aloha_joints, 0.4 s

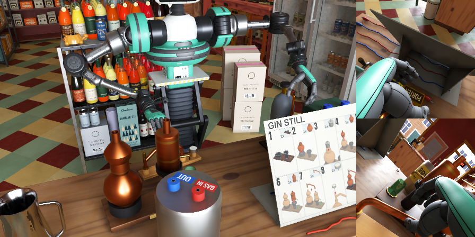R joints 15 74 -72 135 -44 -55 95, 346 -184 149, 51 1 -86, 83 26 50, 35, tips 15 22 124, 21 72 125, 4 72 126, -13 73 121, -28 75 109. L joints 108 85 -114 111 -106 45 -86, 504 338 316, 27 -62 -74, -70 -65 29, 60, tips 15 -9 124, 21 -84 126, 4 -84 126, -12 -84 122, -28 -86 109. Torso joints 431. Base. Camera 1425 -421 811, -85 24 -46, 29 96 -3
[1.877, 1.491, -1.992, 1.940, -1.852, 0.790, -1.497, 0.62, 0.015, -0.009, 0.124, 0.021, -0.084, 0.126, 0.004, -0.084, 0.126, -0.012, -0.084, 0.122, -0.028, -0.086, 0.109, 0.254, 1.300, -1.265, 2.356, -0.762, -0.951, 1.659, 0.37, 0.015, 0.022, 0.124, 0.021, 0.072, 0.125, 0.004, 0.072, 0.126, -0.013, 0.073, 0.121, -0.028, 0.075, 0.109, 0.431, 0.000, 0.000, 0.000]

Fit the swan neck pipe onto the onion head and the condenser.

[1.876, 1.489, -1.992, 1.939, -1.851, 0.790, -1.497, 0.63, 0.015, -0.009, 0.124, 0.021, -0.084, 0.126, 0.004, -0.084, 0.126, -0.012, -0.084, 0.122, -0.028, -0.086, 0.109, 0.254, 1.272, -1.265, 2.315, -0.770, -0.938, 1.661, 0.33, 0.015, 0.025, 0.124, 0.021, 0.069, 0.125, 0.004, 0.068, 0.126, -0.013, 0.070, 0.121, -0.028, 0.073, 0.109, 0.431, 0.000, 0.000, 0.000]
